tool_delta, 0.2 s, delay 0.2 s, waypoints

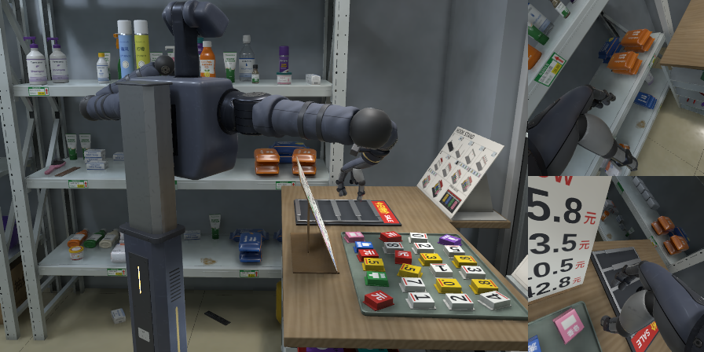R 273 436 1402, 0 100 0, -59 -1 81, 54, tips 15 13 124, 24 82 125, 6 82 125, -9 40 65, -21 39 59. L -288 242 1819, 0 100 0, -58 0 -81, 96, tips 15 12 123, 21 -106 124, 4 -106 125, -12 -107 122, -28 -104 102. Base. Camera 571, 0 26 97, 100 0 0

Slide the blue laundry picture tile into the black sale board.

R550408553500501418502t500499500i500500500m500500500r500500501l500500500 L500500500 B500500500
